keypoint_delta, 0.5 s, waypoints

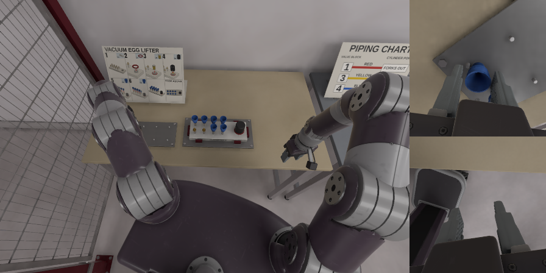R 349 720 312, 0 100 0, 98 0 19, 44. L -395 850 552, 0 100 -1, 68 -1 -73, 40. Base. Camera 893, 0 87 49, 100 0 0

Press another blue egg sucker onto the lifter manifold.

R500500501499500499500500497 L500498500491499510509499491 B500500500
